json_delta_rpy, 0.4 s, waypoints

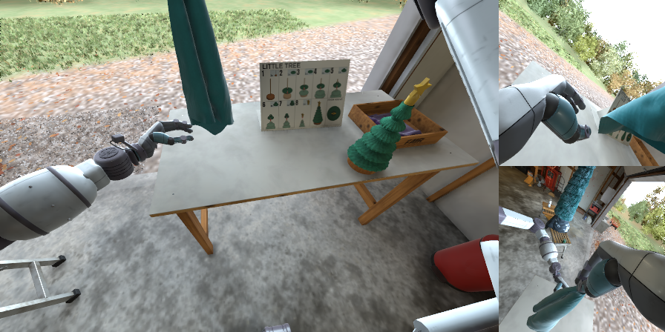R 693 37 637, 1 2 -100, 8 100 2, 0, tips 20 51 153, 30 61 154, 4 59 153. L 775 126 133, 9 -98 -19, -100 -9 -1, 40, tips 21 -28 153, 30 -88 154, 6 -88 155. Base. Head -10 50. Camera 218 -14 564, 63 -11 -77, -18 -98 0

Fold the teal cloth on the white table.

{"right": {"position": {"x": -1.0, "y": -2.0, "z": 6.4}, "rotation": {"roll": -0.4, "pitch": 0.1, "yaw": 10.2}, "thumb": {"thumb_x": 5.5, "thumb_y": 36.2, "thumb_z": -17.6}, "index": {"index_x": -1.7, "index_y": -23.4, "index_z": -12.0}, "middle": {"middle_x": 3.0, "middle_y": -9.0, "middle_z": -5.0}}, "left": {"position": {"x": 0.1, "y": 0.1, "z": 0.0}, "thumb": {"thumb_x": 0.2, "thumb_y": 0.7, "thumb_z": 0.0}}, "base": {"forward": 0.1, "left": -0.1, "turn_left": 0.0}, "head": {"pan": 0.1, "tilt": 0.0}}
